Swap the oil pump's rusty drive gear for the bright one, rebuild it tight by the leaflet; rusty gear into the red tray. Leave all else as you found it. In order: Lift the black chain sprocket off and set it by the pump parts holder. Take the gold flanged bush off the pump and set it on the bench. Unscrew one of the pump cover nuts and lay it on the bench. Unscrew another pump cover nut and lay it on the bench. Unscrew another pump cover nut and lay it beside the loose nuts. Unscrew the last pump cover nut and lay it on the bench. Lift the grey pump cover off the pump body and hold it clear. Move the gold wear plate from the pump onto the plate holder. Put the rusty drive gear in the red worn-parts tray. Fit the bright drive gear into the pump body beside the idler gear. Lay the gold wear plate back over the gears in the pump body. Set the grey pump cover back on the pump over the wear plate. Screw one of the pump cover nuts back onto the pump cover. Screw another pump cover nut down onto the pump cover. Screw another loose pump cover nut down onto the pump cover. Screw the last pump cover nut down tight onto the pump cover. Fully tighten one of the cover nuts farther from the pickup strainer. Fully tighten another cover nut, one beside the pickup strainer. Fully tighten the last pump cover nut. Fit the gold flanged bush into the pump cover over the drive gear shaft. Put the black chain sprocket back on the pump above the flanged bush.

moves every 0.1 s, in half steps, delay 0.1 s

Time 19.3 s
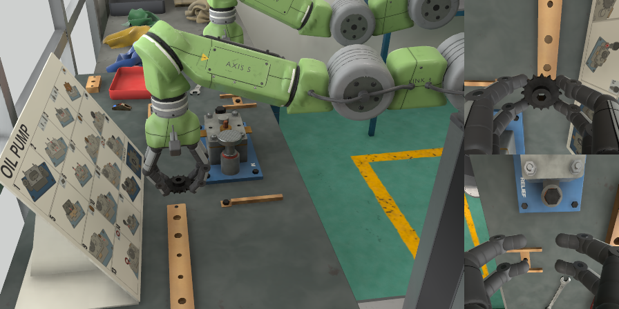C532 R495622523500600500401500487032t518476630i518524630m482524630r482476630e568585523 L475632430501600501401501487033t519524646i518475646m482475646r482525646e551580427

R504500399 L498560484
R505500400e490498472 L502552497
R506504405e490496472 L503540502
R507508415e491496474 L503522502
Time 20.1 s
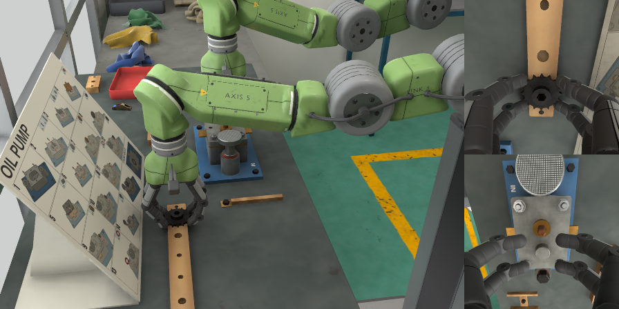C532 R496626487500600500401500487032t518476630i518524630m482524630r482476630e566584512 L474646427501600500401501487033t519524646i518475646m482475646r482525646e551585425

hold
hold
hold
hold
R502500504
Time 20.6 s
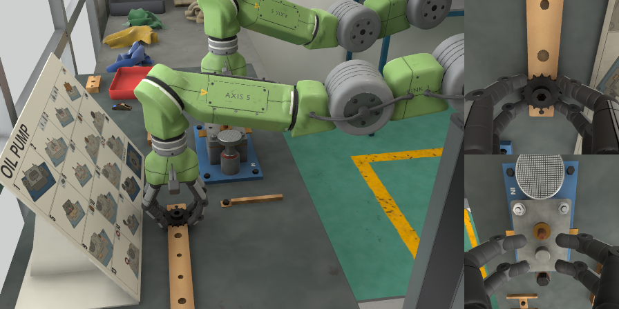C532 R496626487500600500401500487032t518476630i518524630m482524630r482476630e566585512 L474646427501600500401501487033t519524646i518475646m482475646r482525646e551585425

hold
hold
R502498501
hold
R502498501502500501500 Lt500488496i500518494m500517494r500483494
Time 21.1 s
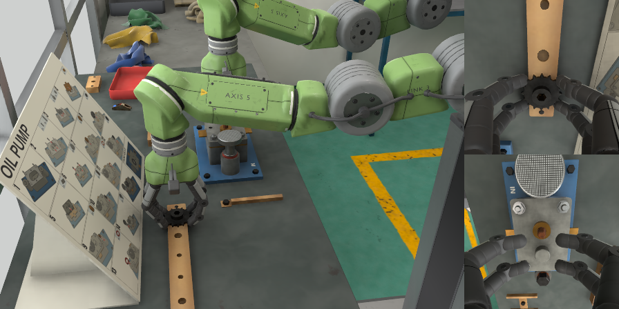C532 R496626488500600500401500487032t518476630i518524630m482524630r482476630e566585512 L474646427501600500401501487033t519524646i518475646m482475646r482525646e551585425

R502500501506500502500 Lt500496499i500506499m500506499r500494499
R503504499512500501500 Lt500501500i500499500m500499500r500501500
R503508499522500503500 Lt500501500i500499500m500499500r500501500
R501514498531500504500 Lt500502500i500498500m500498500r500501500
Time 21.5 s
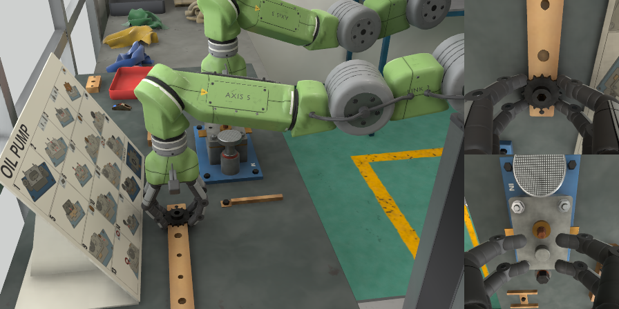C532 R496627488499600506401500487032t518476630i518524630m482524630r482476630e566585511 L474646427501600500401501487036t519526646i518474646m482474646r482526646e551585425

R501516498531500504500 Lt500502500i500498500m500498500r500502500
R501518498527500504500 Lt500506500i500494500m500494500r500505500
R503518499518500502500 L502494501t500508500i500492500m500493500r500508500
R503514499511500502500t500504500i500497500m500497500r500503500 L502484501i500494500
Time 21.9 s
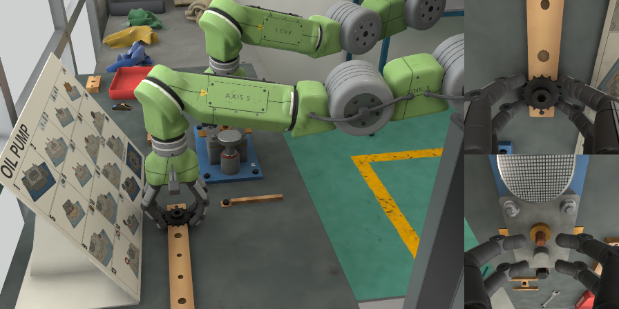C532 R495631488497596528401500487032t518476630i518524630m482524630r482476630e565584506 L474646427501600500401501487047t519532646i518469646m482469646r482531646e551585425

R503508502t500506500i500495500m500495500r500505500 L502470501t500503500m500496500
L502456501
Ri500495500m500495500r500505500 L502442501
Rt500497500i500495500m500495500r500505500 L502434501
